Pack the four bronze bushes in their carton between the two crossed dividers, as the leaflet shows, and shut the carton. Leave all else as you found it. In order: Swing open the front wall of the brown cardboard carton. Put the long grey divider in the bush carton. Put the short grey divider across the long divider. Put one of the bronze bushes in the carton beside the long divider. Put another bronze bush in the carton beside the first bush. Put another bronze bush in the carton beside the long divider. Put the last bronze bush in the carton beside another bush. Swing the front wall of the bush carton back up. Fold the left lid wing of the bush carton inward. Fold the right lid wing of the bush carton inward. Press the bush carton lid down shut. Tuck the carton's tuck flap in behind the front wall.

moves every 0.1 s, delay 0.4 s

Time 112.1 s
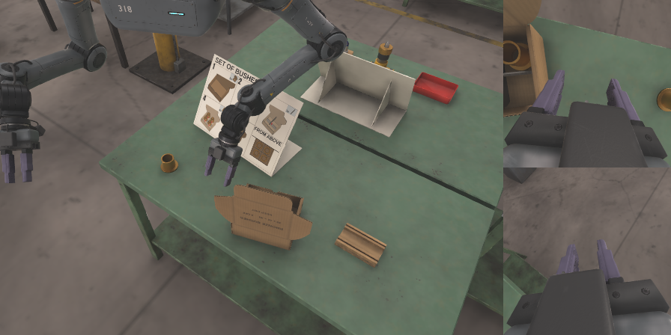C551 R354693394508561421401500490032e369679516 L473745438471586457418500557067e560657501

L458496546500512500500
L461497544500511499500
L467497536501509499500
L475498527501507500500
L487499515500504500500
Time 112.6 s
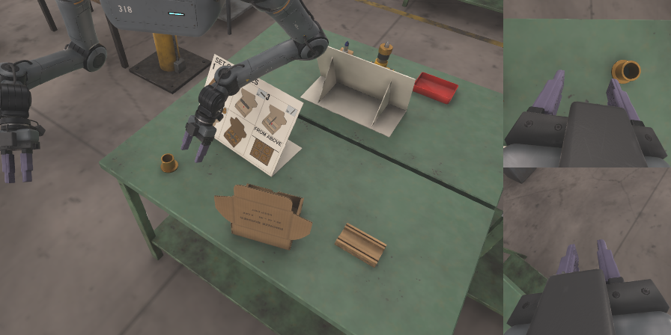C551 R354693394508561421401500490032e368680516 L447743465461586466435500576067e545663512

hold
L500500500
hold
L499502499
L494512496
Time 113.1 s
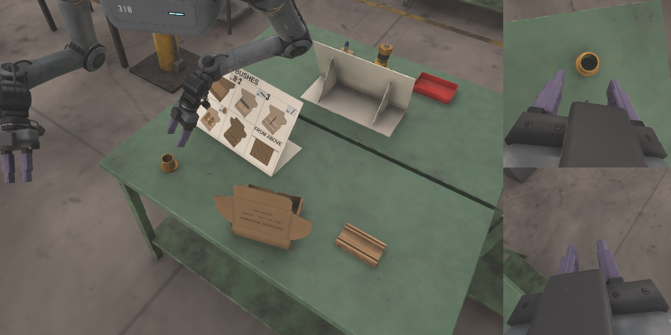C551 R354693394508561422401500490032e368680516 L436742478459586471443500582067e538665517

L488523493
L483531491500501501500
L482536491500501501494
L485535492
L488530494
